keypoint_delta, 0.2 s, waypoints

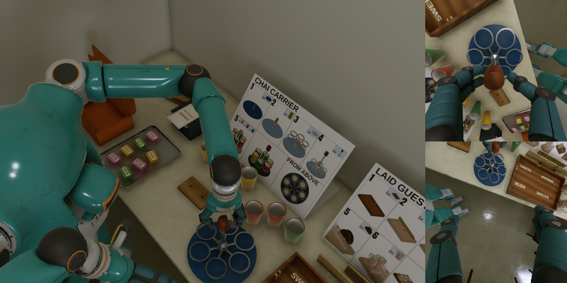R -137 785 317, 36 91 22, 85 -22 -48, 126, tips 0 -75 146, 12 74 147, -12 74 147. L 38 962 530, 0 100 -1, -98 0 -20, 39, tips 0 28 145, 12 -28 147, -12 -27 147. Base. Camera 1894, 1 76 65, 100 -1 0

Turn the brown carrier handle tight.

R501500499498500500499501502 L500500500509500473494500526t500500500i500499500m500501500 B500500500
